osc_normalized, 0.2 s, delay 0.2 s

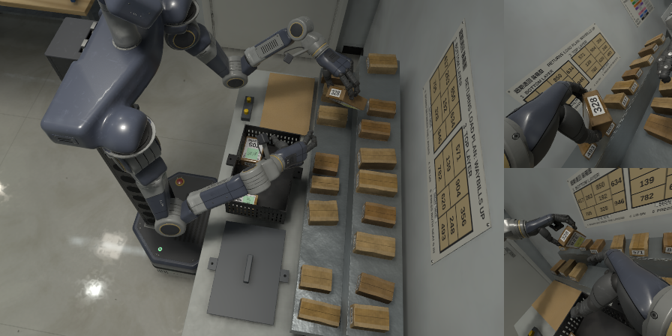R 459 29 285, -12 85 -50, 98 20 10, 96, tips 15 -12 123, 24 105 125, 6 106 126, -10 40 66, -21 39 59. L 594 189 335, 46 -27 -85, -67 52 -53, 69, tips 15 -4 124, 24 -88 125, 7 -88 126, -10 -43 56, -22 -41 51. Base. Camera 448 -649 1312, -8 47 -88, 98 18 0

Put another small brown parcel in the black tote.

[0.113, -0.059, 0.115, 0.200, -0.080, 0.014, -1.00, 0.000, 0.000, 0.000, 0.000, 0.000, 0.000, 0.000, 0.000, 0.000, 0.000, 0.000, 0.000, 0.000, 0.000, 0.000, -0.084, -0.146, 0.067, -0.164, 0.089, 0.112, -0.13, 0.000, 0.000, 0.000, 0.000, 0.000, 0.000, 0.000, 0.000, 0.000, 0.000, 0.000, 0.000, 0.000, 0.000, 0.000, 0.000, 0.000, 0.000]
